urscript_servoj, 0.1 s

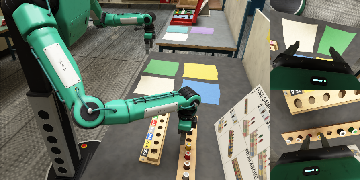R joints 34 27 -44 75 42 -86 38, 614 -253 902, 0 0 -100, 15 99 0, 37. L joints -5 52 -3 112 52 -97 10, 428 458 1022, 1 0 -100, 16 99 0, 110. Torso joints 887. Base. Camera 501 -901 1555, -11 84 -54, 99 12 -3
servoj([0.5872, 0.4749, -0.7766, 1.3056, 0.7250, -1.4963, 0.6571]) # right
rq_move(168) # right
servoj([-0.0788, 0.9037, -0.0487, 1.9591, 0.8997, -1.6888, 0.1739]) # left
rq_move(0) # left
set_torso([0.887])
set_base([0.000, 0.000, 0.0000])

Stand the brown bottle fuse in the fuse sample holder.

servoj([0.5879, 0.5170, -0.7498, 1.2749, 0.7538, -1.4711, 0.5919]) # right
